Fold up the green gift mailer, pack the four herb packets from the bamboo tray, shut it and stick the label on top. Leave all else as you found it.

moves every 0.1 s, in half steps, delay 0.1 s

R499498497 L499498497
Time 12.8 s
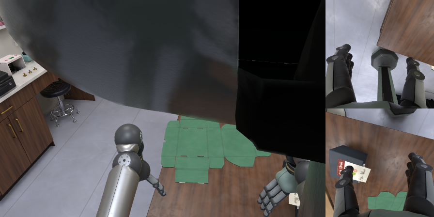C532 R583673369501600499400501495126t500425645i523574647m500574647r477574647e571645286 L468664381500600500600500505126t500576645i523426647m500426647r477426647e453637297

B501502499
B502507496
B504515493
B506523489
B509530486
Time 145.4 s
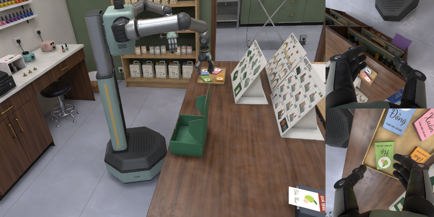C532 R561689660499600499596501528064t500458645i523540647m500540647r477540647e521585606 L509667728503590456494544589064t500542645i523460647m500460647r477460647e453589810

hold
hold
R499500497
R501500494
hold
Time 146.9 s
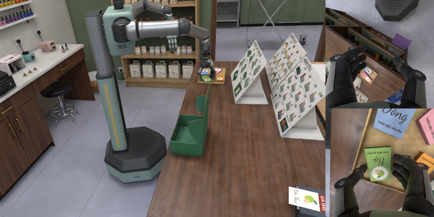C532 R565702661500600500597500526062t500459645i523539647m500539647r477539647e522594612 L509667728503590456494544590064t500542645i523460647m500460647r477460647e453589810

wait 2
Rt500502500i500498500m500498500r500498500
Rt500505500i500495500m500495500r500495500
hold
Rt500505500i500495500m500495500r500495500
Rt500505500i500494500m500495500r500495500
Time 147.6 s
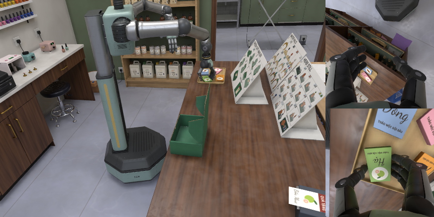C532 R565702661500600500597500526054t500463645i523534647m500534647r477534647e522594612 L509667728503590456494544589064t500542645i523460647m500460647r477460647e453589810

Rt500503500i500499500m500499500r500499500
Rt500508498i500497499m500497499r500498499
Rt500513497i500495499m500495499r500495499
Rt500515497i500494499m500494499r500494499
Ri500492499m500492499r500492499
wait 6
R497496498
hold
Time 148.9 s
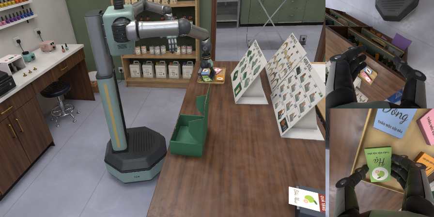C532 R565702661500600500597500526051t500465645i523534647m500533647r477533646e522594612 L509667728503590456494544589064t500542645i523460647m500460647r477460647e453589810

hold
hold
R497482498 L534498476510506499500t500504500i500497500m500497500r500497500
R497460498 L569498453522512499500t500507500i500493500m500493500r500493500
R499434494 L585500440527514498500t500510500i500490500m500490500r500490500
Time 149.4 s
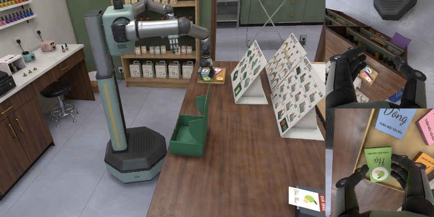C532 R564698662500600500597500526051t500465645i523533647m500533647r477533646e522591611 L516667724501593462498538593069t500544645i523457647m500457647r477457647e466587804

R493418489500496500500e498446477 L584500441527512498500t500512500i500489500m500489500r500489500e630470409
R474432477501484498500e494448456 L577498444527512498500t500512500i500488500m500488500r500488500e615466402
R456456465504470498500e491460438 L575498448527512498500t500512500i500489500m500489500r500489500e605466389
R448470458504464498500 L576500446525512497500t500508500e591456377
R448474456504464498500 L579502445525512497500e580458368
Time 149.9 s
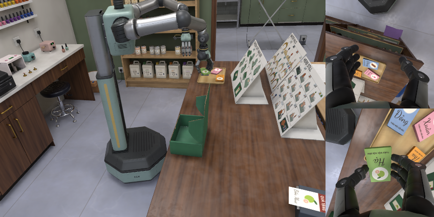C532 R557683655502600502590497544051t500465645i523533647m500533647r477533646e520579597 L539668710499599486509514599101t500559645i523441647m500441647r477441647e497577776

R448474456504464498500 L577510449524512496500e565470369
R449474457503464499500 L572524453518510497500e551488376
R450474459503464499500 L562544461e538516401
R450474459504464498500 L555562468504502498500e530540422
R451476462504466498500 L551572471501500498500e527560427
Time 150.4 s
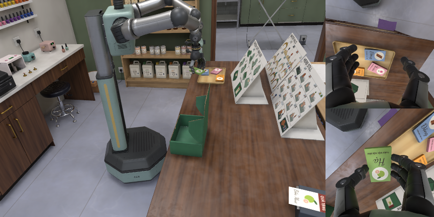C532 R545677645503600507572493569051t500465645i523533647m500533647r477533646e515573582 L557676698499600500516500599103t500561645i523440647m500440647r477440647e508574750

R454480464503466499500 L546566472e520560434
R457486464503464499500 L525542483e511544460
R456490465504464498500 L508514495e504518486
R456490468502464497500
R456490468502464497500
